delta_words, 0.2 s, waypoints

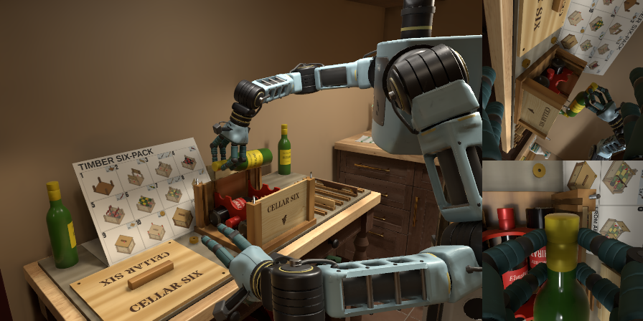R -61 295 1019, -37 92 9, -67 -33 66, 20, tips 19 -19 129, 19 18 130, -19 18 130, -19 -19 130. L -26 363 581, -41 32 86, -48 -87 9, 112, tips 19 66 131, 19 -66 131, -19 -66 131, -19 66 131. Base. Camera 533, -1 27 96, 100 3 0

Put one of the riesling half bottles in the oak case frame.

R down 32 near 4 tipaway 8 tipleft 5 close 15t500522490i500465479m500466479r500535480 L right 1 up 1 away 1 tipaway 0
